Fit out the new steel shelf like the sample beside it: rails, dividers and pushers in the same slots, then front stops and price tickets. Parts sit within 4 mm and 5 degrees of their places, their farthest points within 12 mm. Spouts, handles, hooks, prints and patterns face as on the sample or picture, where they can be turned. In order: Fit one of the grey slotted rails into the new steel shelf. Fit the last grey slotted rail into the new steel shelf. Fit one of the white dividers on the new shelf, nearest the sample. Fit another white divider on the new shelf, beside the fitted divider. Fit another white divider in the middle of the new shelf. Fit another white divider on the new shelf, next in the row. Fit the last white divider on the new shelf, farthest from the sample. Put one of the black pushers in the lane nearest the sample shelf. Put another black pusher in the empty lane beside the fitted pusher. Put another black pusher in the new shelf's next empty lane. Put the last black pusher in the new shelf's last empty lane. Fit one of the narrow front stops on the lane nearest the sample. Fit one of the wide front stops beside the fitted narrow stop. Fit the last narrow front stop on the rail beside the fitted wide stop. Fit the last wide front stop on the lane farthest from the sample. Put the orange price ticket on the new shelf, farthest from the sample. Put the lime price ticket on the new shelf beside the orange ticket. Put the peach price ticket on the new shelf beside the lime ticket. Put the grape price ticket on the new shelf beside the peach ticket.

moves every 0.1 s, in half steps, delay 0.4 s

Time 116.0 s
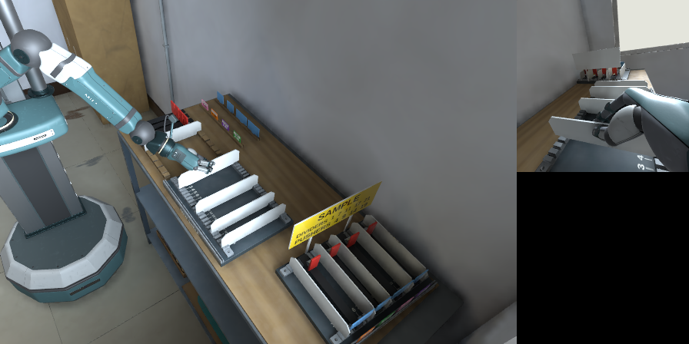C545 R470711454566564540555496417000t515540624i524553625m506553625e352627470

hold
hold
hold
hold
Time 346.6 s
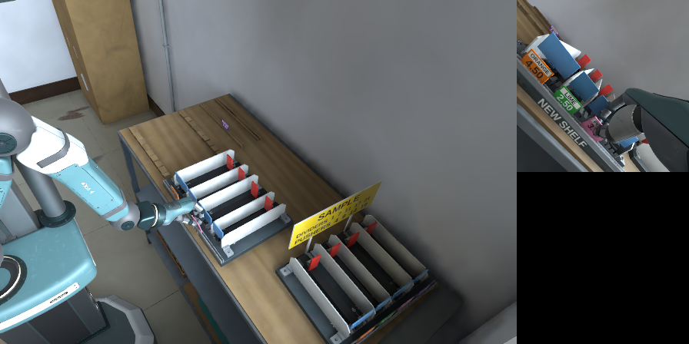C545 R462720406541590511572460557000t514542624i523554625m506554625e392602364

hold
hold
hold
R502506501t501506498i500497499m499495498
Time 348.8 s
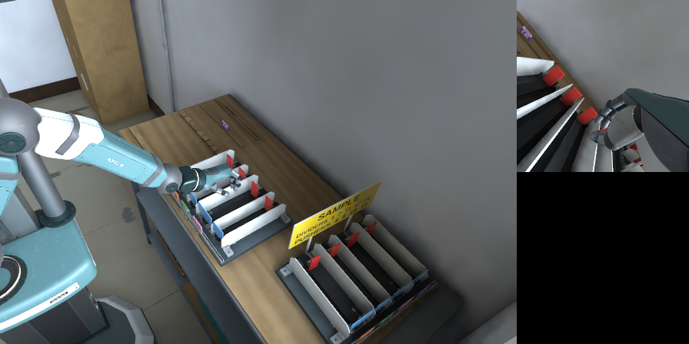C545 R489703426540591511571462559013t514533624i524561626m506561625e394603366

R598518544498498493500
R602528526493498489500
R602538511490498487500
R601544497487496484500
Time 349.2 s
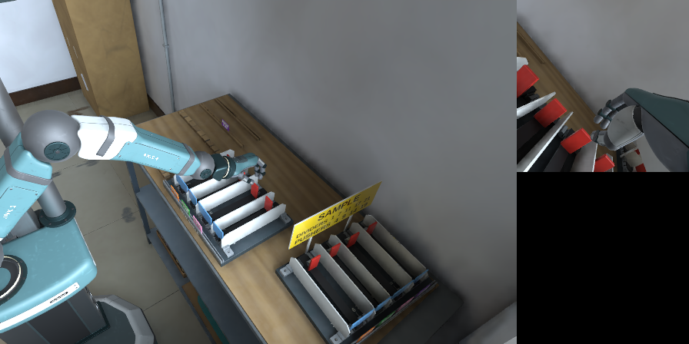C545 R508703439539591512571462559013t514533624i524561626m506561625e405614374

R595548487485496483500
R585544484486496486500
R568538486489498488500
R539522490493498492500
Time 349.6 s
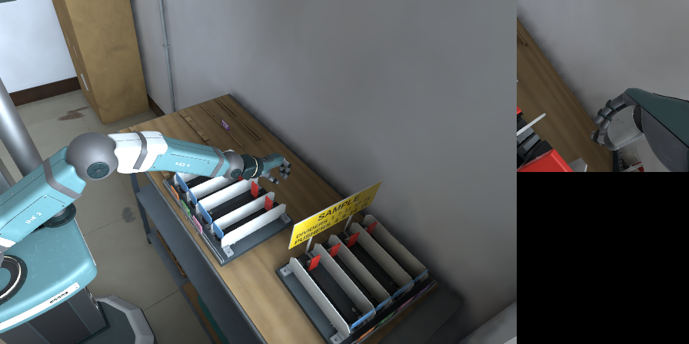C545 R529709444545589507567461563013t514533624i524561626m506561625e418631379

R512510494
R501500498
R500500500501500498500
hold
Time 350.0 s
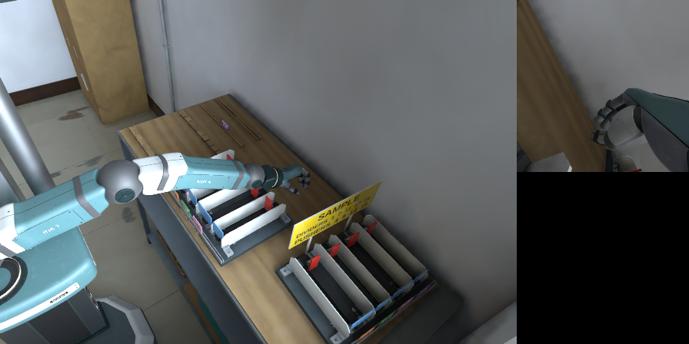C545 R546717440552585499563462568013t514533624i524561626m506561625e428653380

B496500500
B489500500
B480500500
B472500500
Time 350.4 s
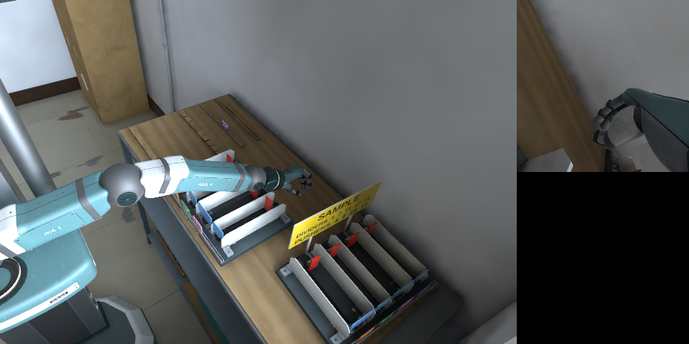C545 R546717440553585500562462568013t514533624i524561626m506561625e428654380

B464500500
B457500500
B450500500
B444500500
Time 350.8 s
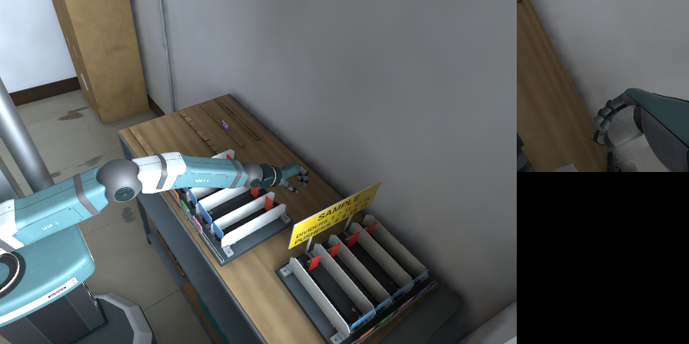C545 R542717446553585500562461568013t514533624i524561626m506561625e424653386

B439500500
B434500500
B431500500
B428500500
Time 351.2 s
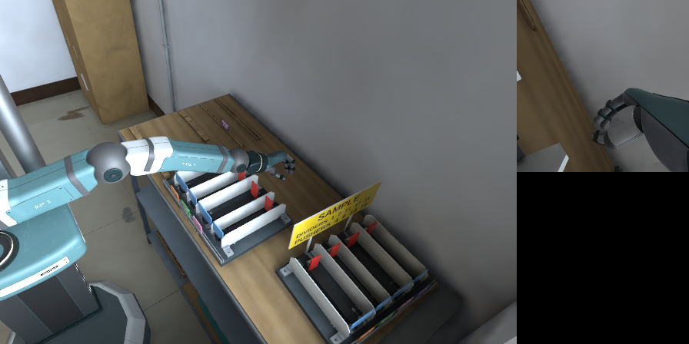C545 R532717460553585500562461568013t514533624i524561626m506561625e416653397

B427500500
B426500500
B426500500
B427500500
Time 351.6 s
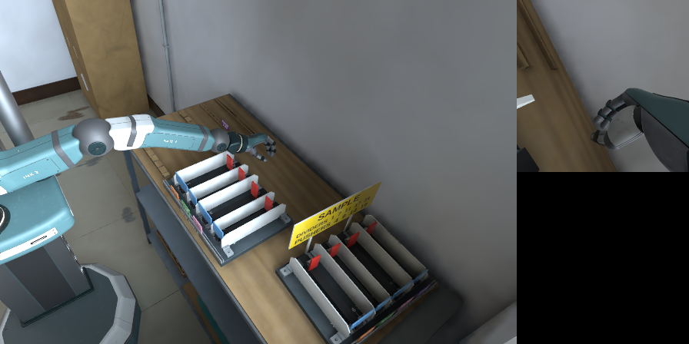C545 R515717482553585500562461568013t514533624i524561626m506561625e400653419

B430500500
B434500500
B437500499
B442500499
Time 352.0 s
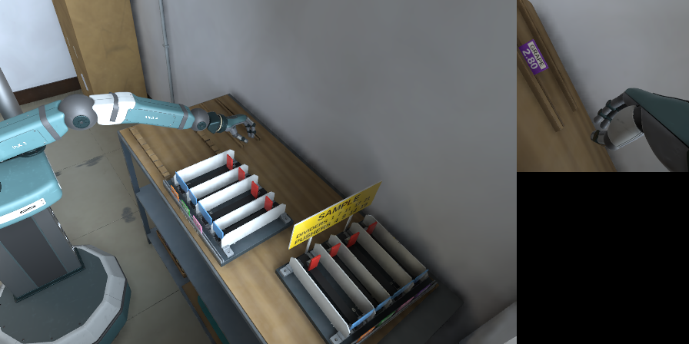C545 R497717507553585500562461568013t514533624i524561626m506561625e381653444

B448500500
B455500500
B462500500
B470500500
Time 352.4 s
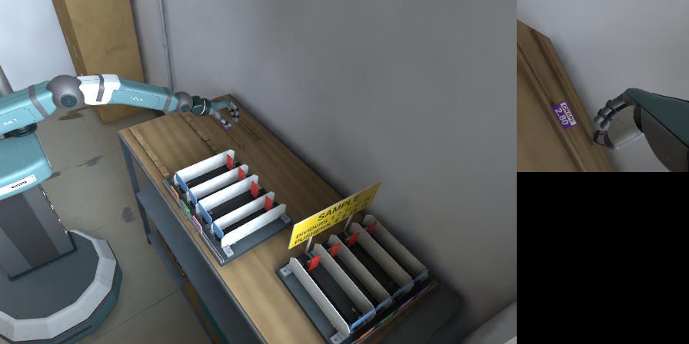C545 R481717529553585499562461568013t514533624i524561626m506561625e365653466

B478500500
B486500500
hold
hold
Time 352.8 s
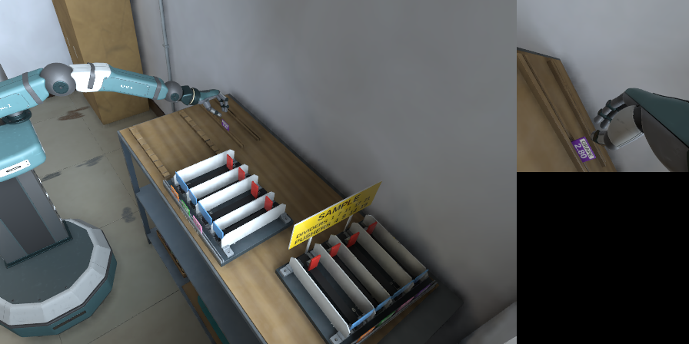C545 R469717545553585499562461568013t514533624i524561626m506561625e351653485

hold
hold
hold
hold
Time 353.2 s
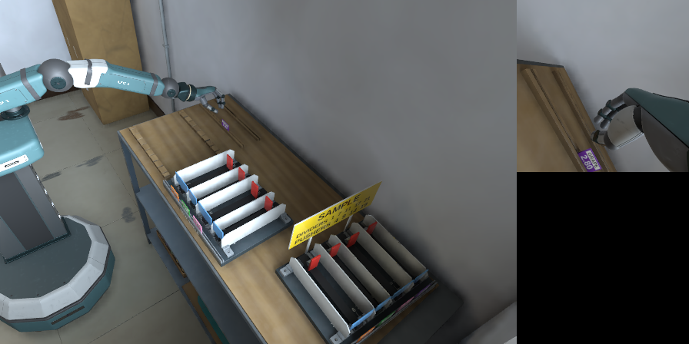C545 R467717548553585499562461568013t514533624i524561626m506561625e349653488

hold
hold
hold
hold
R514502480497502500500
